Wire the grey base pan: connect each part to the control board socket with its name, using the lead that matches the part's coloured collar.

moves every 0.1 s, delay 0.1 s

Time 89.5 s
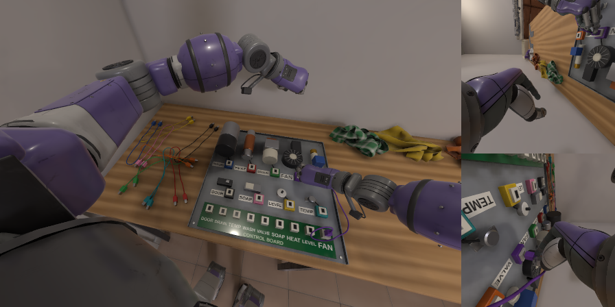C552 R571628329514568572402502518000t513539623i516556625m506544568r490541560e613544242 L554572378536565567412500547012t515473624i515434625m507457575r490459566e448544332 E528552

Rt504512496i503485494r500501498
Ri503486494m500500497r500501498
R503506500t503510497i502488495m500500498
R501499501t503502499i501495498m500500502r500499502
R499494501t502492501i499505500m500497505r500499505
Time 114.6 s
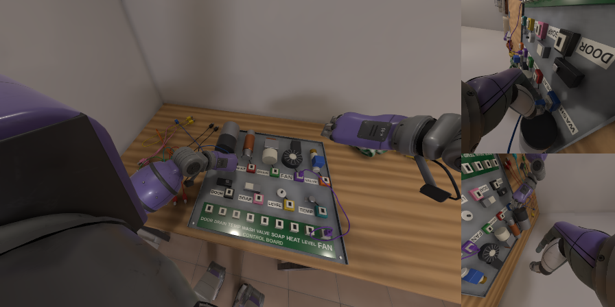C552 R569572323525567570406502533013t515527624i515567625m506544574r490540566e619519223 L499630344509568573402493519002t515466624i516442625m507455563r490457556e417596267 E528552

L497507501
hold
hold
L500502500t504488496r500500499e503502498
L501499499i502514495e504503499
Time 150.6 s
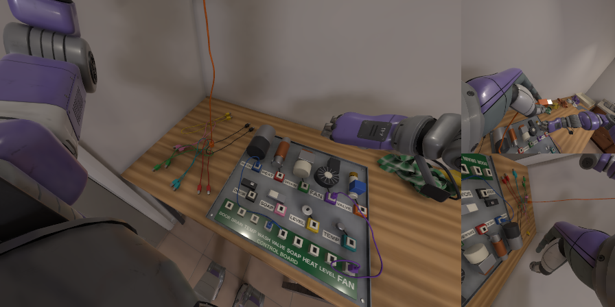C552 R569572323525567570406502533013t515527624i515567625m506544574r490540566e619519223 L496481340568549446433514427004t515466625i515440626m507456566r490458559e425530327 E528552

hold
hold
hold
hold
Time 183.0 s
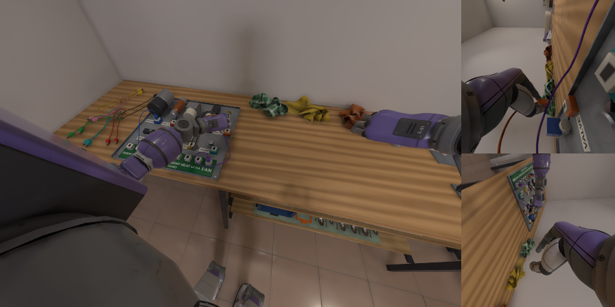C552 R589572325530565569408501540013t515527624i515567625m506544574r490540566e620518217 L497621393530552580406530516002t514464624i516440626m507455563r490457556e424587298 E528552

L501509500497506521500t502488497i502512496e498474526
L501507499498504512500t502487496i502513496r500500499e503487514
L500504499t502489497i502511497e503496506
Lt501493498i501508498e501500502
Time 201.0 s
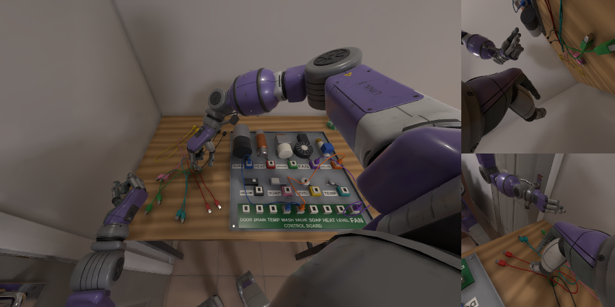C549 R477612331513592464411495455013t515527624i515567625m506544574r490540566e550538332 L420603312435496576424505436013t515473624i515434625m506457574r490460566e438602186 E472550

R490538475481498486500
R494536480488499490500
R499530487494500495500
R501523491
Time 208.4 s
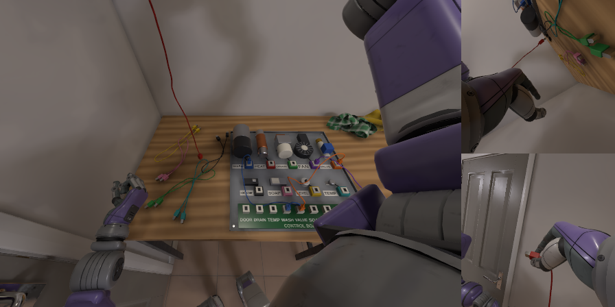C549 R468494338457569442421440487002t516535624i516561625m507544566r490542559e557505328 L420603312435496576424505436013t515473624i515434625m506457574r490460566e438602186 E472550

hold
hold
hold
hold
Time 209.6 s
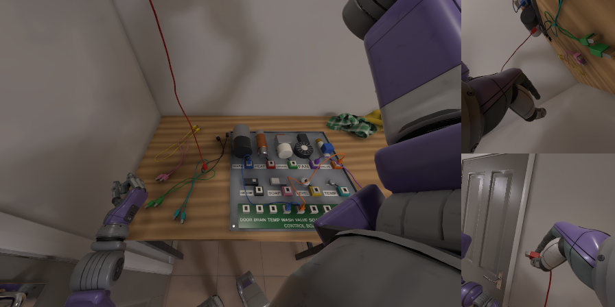C549 R468494338457569442421440487002t516535624i516561625m507544566r490542559e557505328 L420603312435496576424505436013t515473624i515434625m506457574r490460566e438602186 E472550

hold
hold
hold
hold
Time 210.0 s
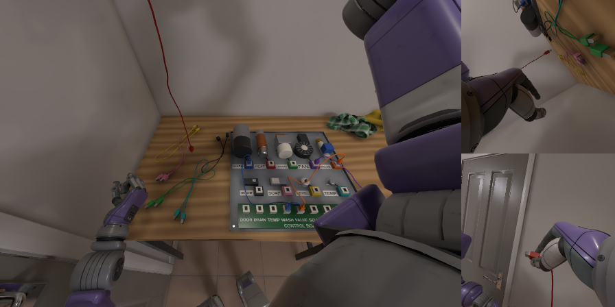C549 R468494338457569442421440487002t516535624i516561625m507544566r490542559e557505328 L420603312435496576424505436013t515473624i515434625m506457574r490460566e438602186 E472550

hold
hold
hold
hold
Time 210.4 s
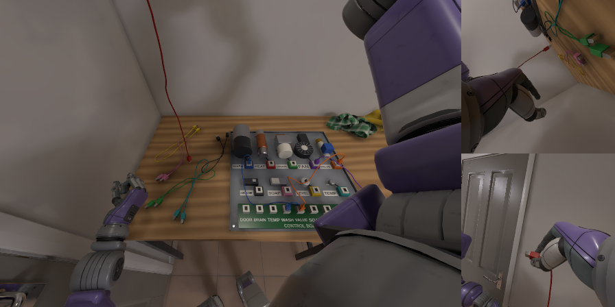C549 R468494338457569442421440487002t516535624i516561625m507544566r490542559e557505328 L420603312435496576424505436013t515473624i515434625m506457574r490460566e438602186 E472550

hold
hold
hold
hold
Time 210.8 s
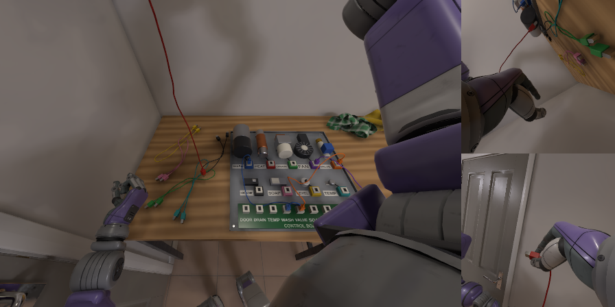C549 R468494338457569442421440487002t516535624i516561625m507544566r490542559e557505328 L420603312435496576424505436013t515473624i515434625m506457574r490460566e438602186 E472550

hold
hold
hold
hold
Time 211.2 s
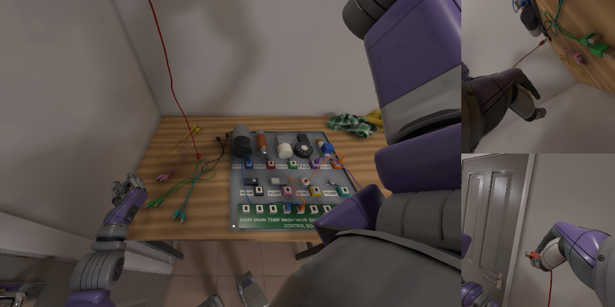C549 R468494338457569442421440487002t516535624i516561625m507544566r490542559e557505328 L420603312435496576424505436013t515473624i515434625m506457574r490460566e438602186 E472550

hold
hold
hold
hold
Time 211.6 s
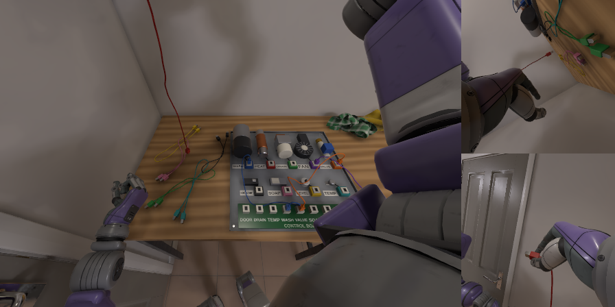C549 R468494338457569442421440487002t516535624i516561625m507544566r490542559e557505328 L420603312435496576424505436013t515473624i515434625m506457574r490460566e438602186 E472550

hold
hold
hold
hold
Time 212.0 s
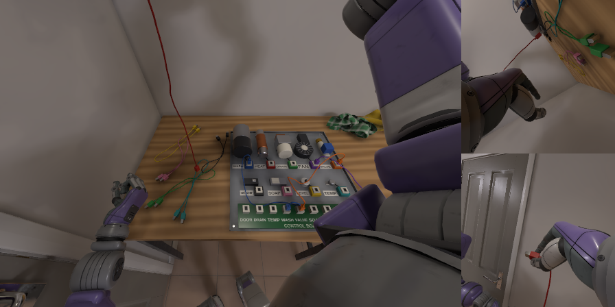C549 R468494338457569442421440487002t516535624i516561625m507544566r490542559e557505328 L420603312435496576424505436013t515473624i515434625m506457574r490460566e438602186 E472550

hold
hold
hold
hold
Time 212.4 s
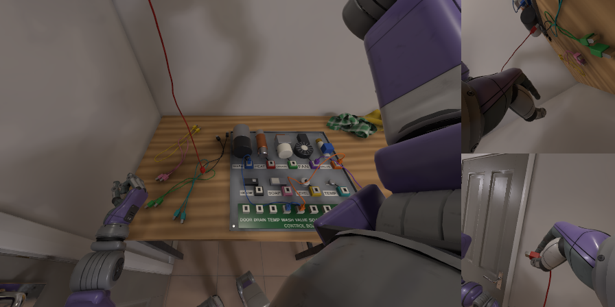C549 R468494338457569442421440487002t516535624i516561625m507544566r490542559e557505328 L420603312435496576424505436013t515473624i515434625m506457574r490460566e438602186 E472550

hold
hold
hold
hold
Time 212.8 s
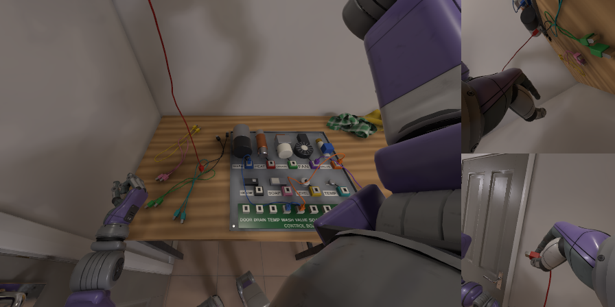C549 R468494338457569442421440487002t516535624i516561625m507544566r490542559e557505328 L420603312435496576424505436013t515473624i515434625m506457574r490460566e438602186 E472550

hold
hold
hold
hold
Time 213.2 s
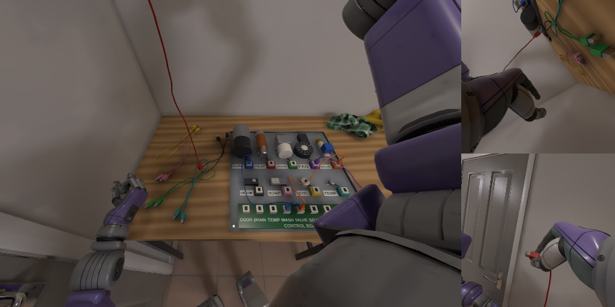C549 R468494338457569442421440487002t516535624i516561625m507544566r490542559e557505328 L420603312435496576424505436013t515473624i515434625m506457574r490460566e438602186 E472550

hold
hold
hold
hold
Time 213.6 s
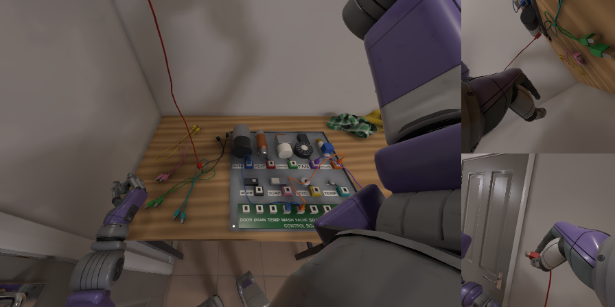C549 R468494338457569442421440487002t516535624i516561625m507544566r490542559e557505328 L420603312435496576424505436013t515473624i515434625m506457574r490460566e438602186 E472550

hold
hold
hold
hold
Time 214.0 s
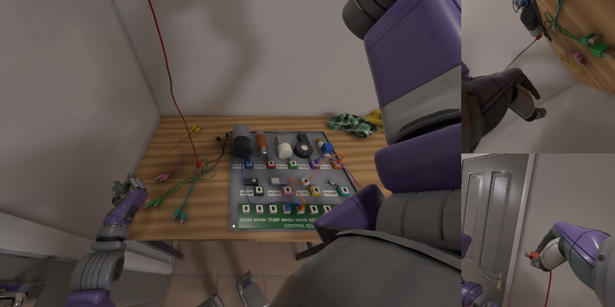C549 R468494338457569442421440487002t516535624i516561625m507544566r490542559e557505328 L420603312435496576424505436013t515473624i515434625m506457574r490460566e438602186 E472550

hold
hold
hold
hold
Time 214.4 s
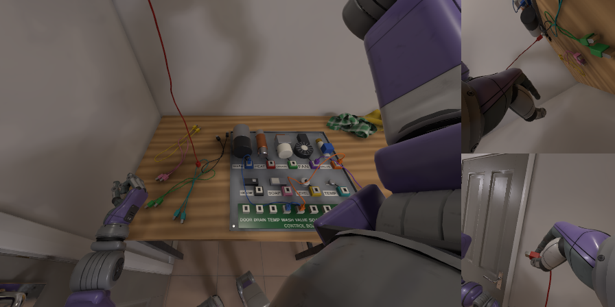C549 R468494338457569442421440487002t516535624i516561625m507544566r490542559e557505328 L420603312435496576424505436013t515473624i515434625m506457574r490460566e438602186 E472550

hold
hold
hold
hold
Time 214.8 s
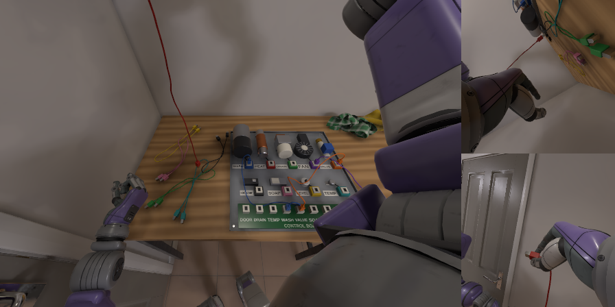C549 R468494338457569442421440487002t516535624i516561625m507544566r490542559e557505328 L420603312435496576424505436013t515473624i515434625m506457574r490460566e438602186 E472550

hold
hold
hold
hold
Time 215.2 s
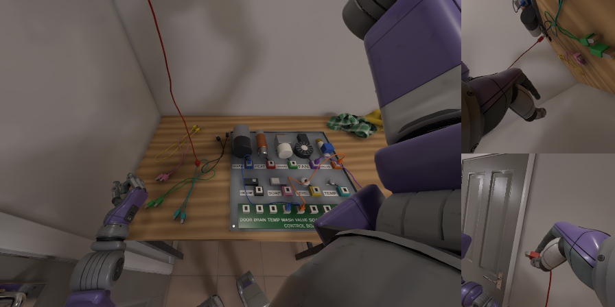C549 R468494338457569442421440487002t516535624i516561625m507544566r490542559e557505328 L420603312435496576424505436013t515473624i515434625m506457574r490460566e438602186 E472550

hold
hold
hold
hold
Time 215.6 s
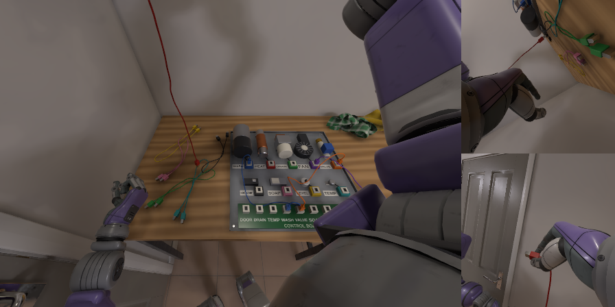C549 R468494338457569442421440487002t516535624i516561625m507544566r490542559e557505328 L420603312435496576424505436013t515473624i515434625m506457574r490460566e438602186 E472550

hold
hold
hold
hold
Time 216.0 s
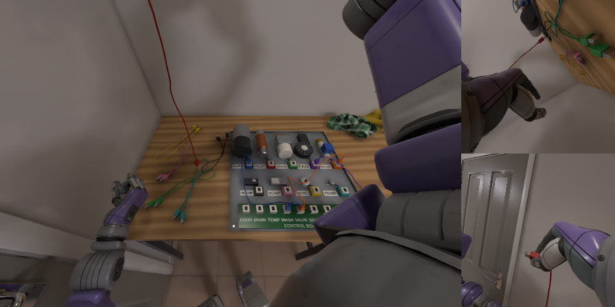C549 R468494338457569442421440487002t516535624i516561625m507544566r490542559e557505328 L420603312435496576424505436013t515473624i515434625m506457574r490460566e438602186 E472550

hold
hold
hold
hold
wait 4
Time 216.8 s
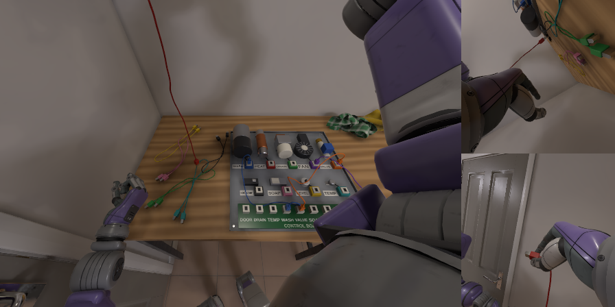C549 R468494338457569442421440487002t516535624i516561625m507544566r490542559e557505328 L420603312435496576424505436013t515473624i515434625m506457574r490460566e438602186 E472550

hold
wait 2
R499500495498500502500
R499500489497500503500
R500501482496499504500
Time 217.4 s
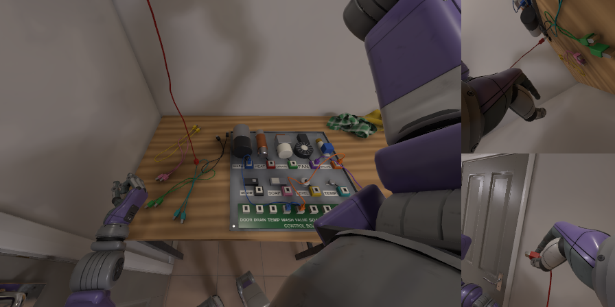C549 R468494337456568441422439488002t516535624i516561625m507544566r490542559e558505328 L420603312435496576424505436013t515473624i515434625m506457574r490460566e438602186 E472550

R500500477495499505500
R499500475495500505500
R499500474495500504500
R500500474496499504500
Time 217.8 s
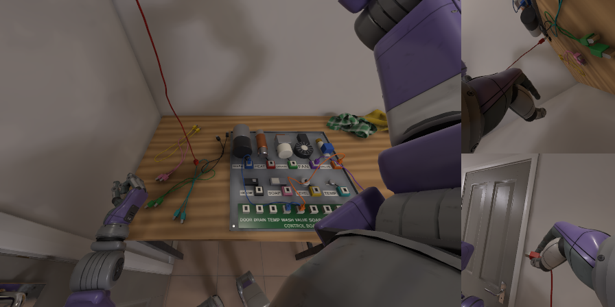C549 R467494327452561436426433491002t516535624i516561625m507544566r490542559e564509327 L420603312435496576424505436013t515473624i515434625m506457574r490460566e438602186 E472550

R499500475496499504500
R499500475496499504500
R499500475496500504500t499503499i500495499m500500501r500499501
R499500475495500504500
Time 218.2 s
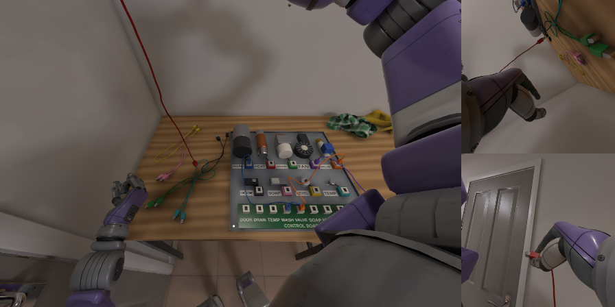C549 R467494316450554433430429495002t516535624i516561625m507544566r490542559e569512327 L420603312435496576424505436013t515473624i515434625m506457574r490460566e438602186 E472550

R499500476495499504500e508504498
R499500475496499504500
R499500474496499504500
R499500475496499504500
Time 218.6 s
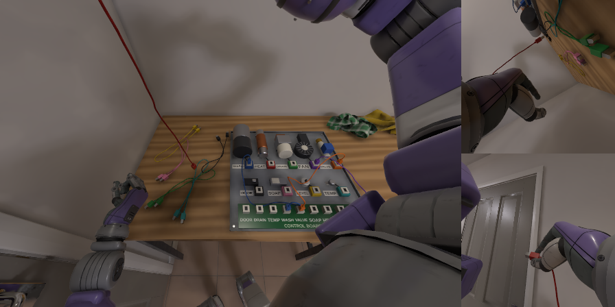C549 R466493306448547429434425499003t516534624i516560625m507544567r490541560e573514326 L420603312435496576424505436013t515473624i515434625m506457574r490460566e438602186 E472550

R498500476495499505500
R499500480495499505500
R501502486496499504500
R507508497497500502500
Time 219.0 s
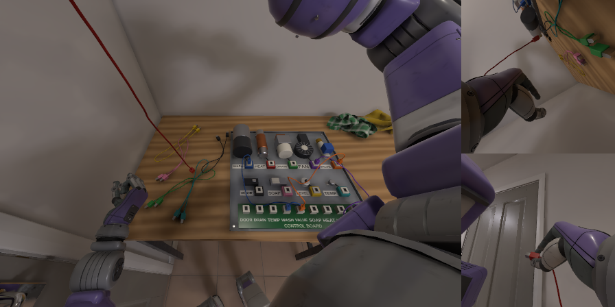C549 R465493296446539425439421503003t516534624i516560625m507544567r490541560e574518326 L420603312435496576424505436013t515473624i515434625m506457574r490460566e438602186 E472550

R514516506499500501500
R522524513
R528531517501500500500
R533537521504504500500t501505499
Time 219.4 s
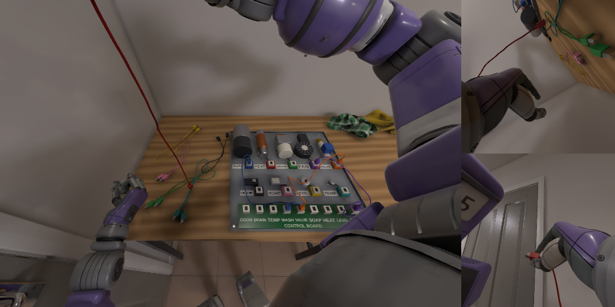C549 R472500299445537425441420504003t516534624i516560625m507544567r490541560e580523324 L420603312435496576424505436013t515473624i515434625m506457574r490460566e438602186 E472550

R536540522508509499500t501506498i501494498m500500499r500501499
R538540522512512498500t501507498i501493498r500501498
R538540522514514498500t500508498i501492498m500501498
R538542523517516497500t500509497i501491497m500501498r500501498
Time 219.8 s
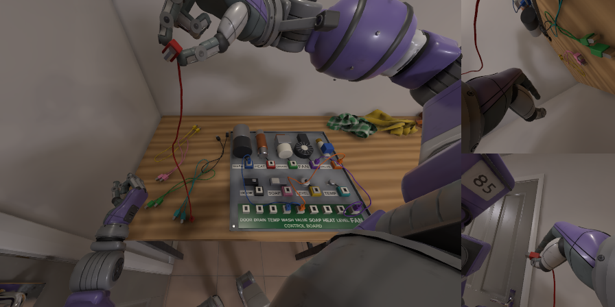C549 R487517309436546439440420503002t516535624i516560625m507544566r490542558e595529314 L420603312436496576424505436013t515473624i515434625m506457574r490460566e438602186 E472550

R536541522518516496500t501510497i502490496m500501498r500501498
R535541521520516495500m500500498
R534541521521516493500
R535542521523517492500i501491497
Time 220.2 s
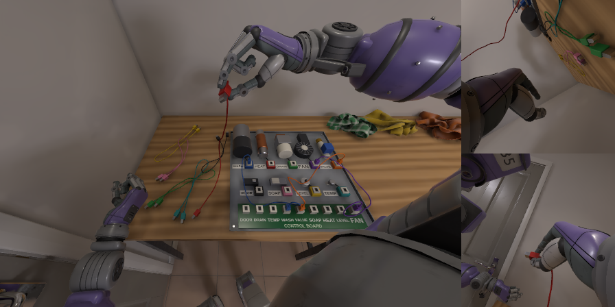C549 R502535319428562470436423496002t516535624i516559625m507545563r490543556e610529298 L420603312436496576424505436013t515473624i515434625m506457574r490460566e438602186 E472550

R533542521523517491500
R533544521524517489500e515498463
R531545520523516487500e512499467
R529545519523515486500e508498473
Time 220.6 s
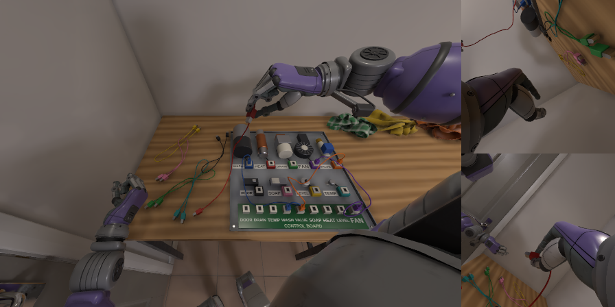C549 R516554330435575511424436490002t516535624i516559625m507545563r490543556e618528281 L420603312436496576424505436013t515473624i515434625m506457574r490460566e438601186 E472550

R528545519523513484500e506496478
R527547519522513483500
R526550519522513482500
R524550518520511481500
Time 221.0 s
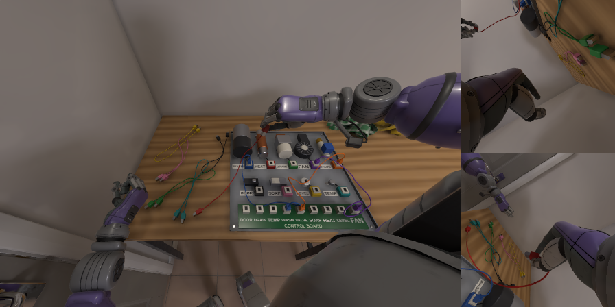C549 R529574339458578547410458489002t516535624i516559625m507545563r490543556e620527272 L420603312435496576424505436013t515473624i515434625m506457574r490460566e438602186 E472550

R522551516518510481500
R520555516516510481500
R518556515514509483500
R517559513511507485500
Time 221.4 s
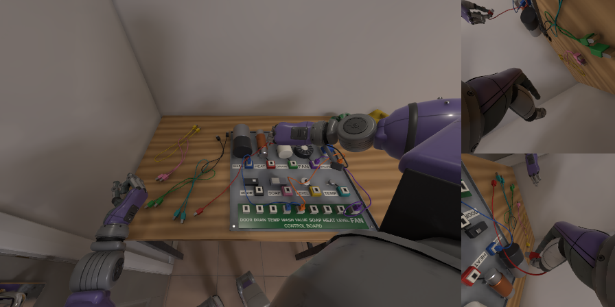C549 R539596347487570570401486495002t516535624i516559625m507545563r490543556e619524276 L420603312435496576424505436013t515473624i515434625m506457574r490460566e438602186 E472550

R515558511508505488500
R511552508504503493500
R507546505
R504535502500500500500
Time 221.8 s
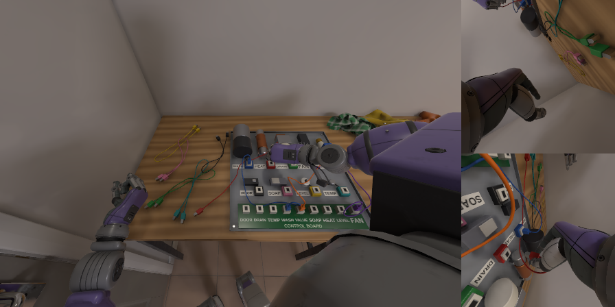C549 R545618352501564577400500500002t516535624i516559625m507545563r490543556e614531289 L420603312435496576424505436013t515473624i515434625m506457574r490460566e438602186 E472550

R502525500t500508498i501492498
R501513500t500505499i501496499
R500505500t500504499i501497499m500500502r500499501
Rr500499502
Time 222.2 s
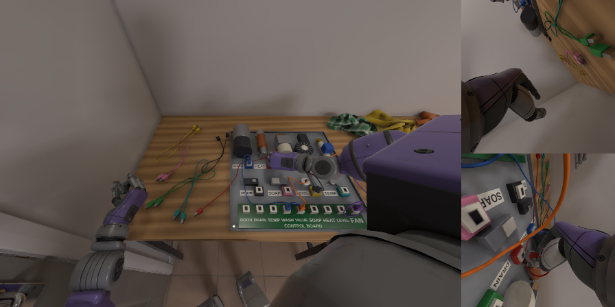C549 R545627352500563577400500500003t516535624i516560625m507545563r490543556e611536295 L420603312435496576424505436013t515473624i515434625m506457574r490460566e438602186 E472550

Ri500496499m499499503r500499503
R500500500501500500500
R501502500506500501500
R502504499510500502500
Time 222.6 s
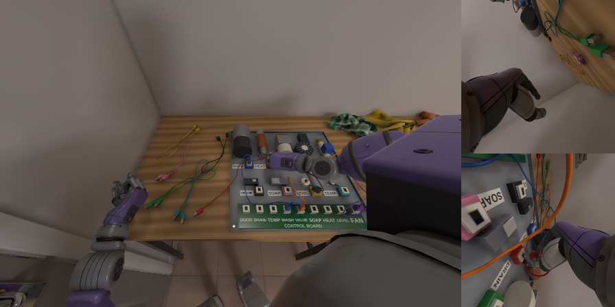C549 R545627352500562578400500500002t516535624i516560625m506544566r490542559e611536295 L420603312435496576424505436013t515473624i515434625m506457574r490460566e438602186 E472550

R502504499508500502500
R501504500
R500504500501501500500
R500504500
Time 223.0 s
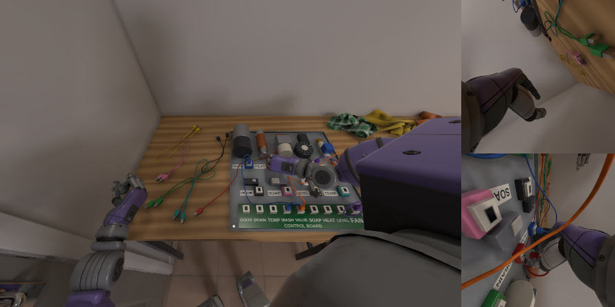C549 R546629352499555583400498500002t516535624i516560625m506544566r490542559e609539297 L420603312435496576424505436013t515473624i515434625m506457574r490460566e438602186 E472550

R500503500500501500500
R500502500500501500500
R500501500i501494498
Rt501506499i501493498r500500499
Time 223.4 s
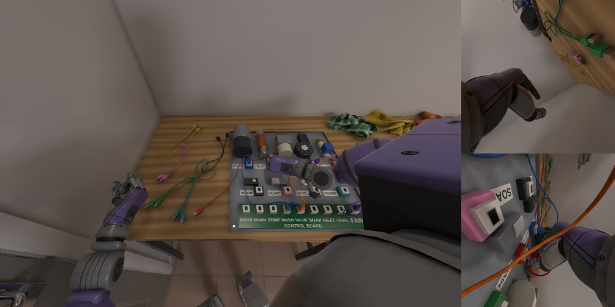C549 R546629352500555584400498502002t515535624i516560625m506544566r490542559e609540298 L420603312435496576424505436013t515473624i515434625m506457574r490460566e438602186 E472550

R500501500t502508498i502490497m500501499
R500502500500502500500t502512496i502487496m500501498r500501498
R500504500500504500500t502514495i502486495r500501498
R501506500499505500500m500500498
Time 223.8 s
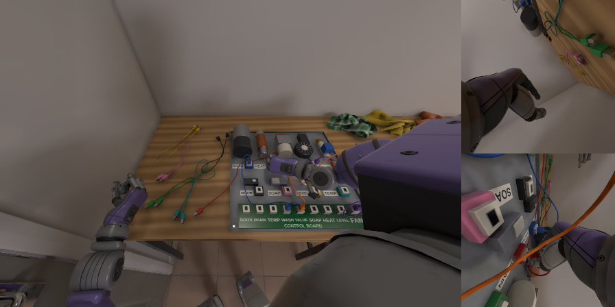C549 R546629352502555584400497504001t515535624i516559625m506545564r490543558e609540298 L420603312435496576424505436013t515473624i515434625m506457574r490460566e438602186 E472550

R501506500499505499500i503485495
R502507500t504514496m500500499r500500499
R503508500
hold
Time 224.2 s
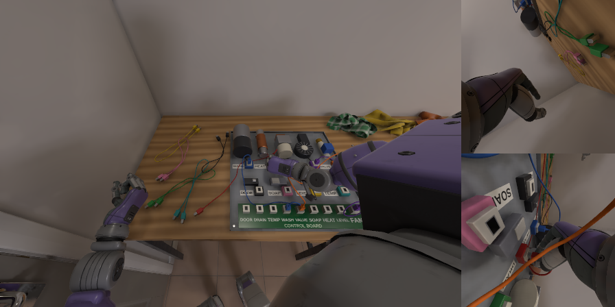C549 R546631352506555583400498509001t514537624i516560625m506545563r490543556e608541299 L420603312435496576424505436013t515473624i515434625m506457574r490460566e438602186 E472550

hold
R502502500500500500500
hold
hold
